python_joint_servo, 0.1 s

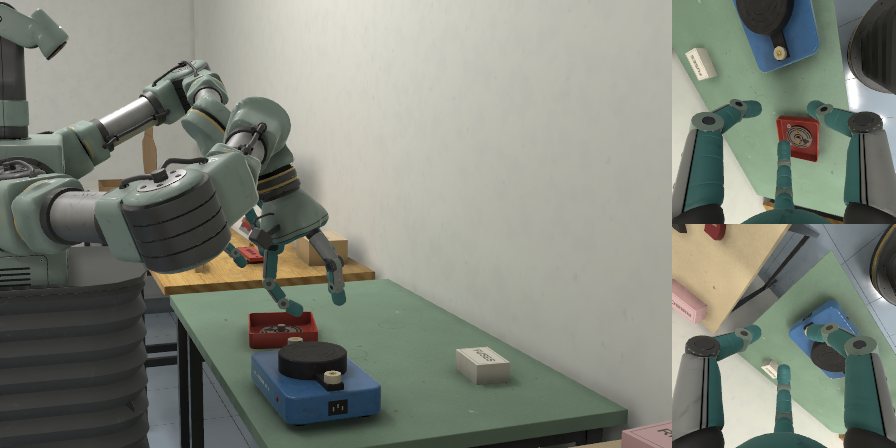R joints 96 66 -75 130 -140 125 89, 435 -330 208, 35 -10 -93, -28 94 -21, 60, tips 0 -38 146, 33 19 146, -33 19 146. L joints 118 22 -101 125 -114 82 -87, 423 11 206, 33 -17 -93, -93 -23 -29, 60, tips 0 38 147, 32 -19 146, -33 -19 147. Torso joints 302. Base. Camera 114 -1424 489, 29 94 -16, 96 -30 0
right.servo_j([1.679, 1.151, -1.304, 2.269, -2.442, 2.183, 1.557])
right.gripper.move(0.060)
right.move_thumb(0.000, -0.038, 0.146)
right.move_index(0.033, 0.019, 0.146)
right.move_middle(-0.033, 0.019, 0.146)
left.servo_j([2.065, 0.382, -1.769, 2.188, -1.989, 1.428, -1.515])
left.gripper.move(0.060)
left.move_thumb(0.000, 0.038, 0.147)
left.move_index(0.032, -0.019, 0.146)
left.move_middle(-0.033, -0.019, 0.147)
torso.move(0.302)
base.move(0.000, 0.000, 0.000)

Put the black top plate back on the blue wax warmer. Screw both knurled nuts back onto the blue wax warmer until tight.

finish()
